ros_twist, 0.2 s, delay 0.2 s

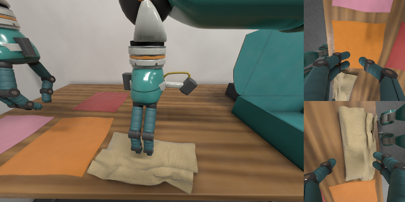R 381 7 891, 1 0 -100, -98 18 -1, 81, tips 0 -50 146, 12 49 147, -12 49 147. L 420 280 949, -1 1 -100, 100 0 -1, 19, tips 0 18 145, 12 -17 147, -12 -17 146. Base. Head 0 28. Camera 199 0 1065, 88 0 -47, 0 -100 0

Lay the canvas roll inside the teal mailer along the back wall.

right_twist: {linear: {x: 0.013, y: 0.017, z: -0.062}, angular: {x: -0.01, y: 0.04, z: 0.01}}
right_gripper: {position: 0.070}
right_thumb: {thumb_x: 0.000, thumb_y: -0.010, thumb_z: 0.000}
right_index: {index_x: 0.000, index_y: -0.006, index_z: 0.000}
right_middle: {middle_x: 0.000, middle_y: 0.000, middle_z: 0.000}
left_twist: {linear: {x: 0.000, y: 0.000, z: 0.000}, angular: {x: 0.00, y: 0.00, z: 0.00}}
left_gripper: {position: 0.018}
left_thumb: {thumb_x: 0.000, thumb_y: 0.000, thumb_z: 0.000}
left_index: {index_x: 0.000, index_y: 0.000, index_z: 0.000}
left_middle: {middle_x: 0.000, middle_y: 0.000, middle_z: 0.000}
cmd_vel: {linear: {x: 0.000, y: 0.000}, angular: {z: 0.00}}
head: {pan: 0.00, tilt: 0.00}
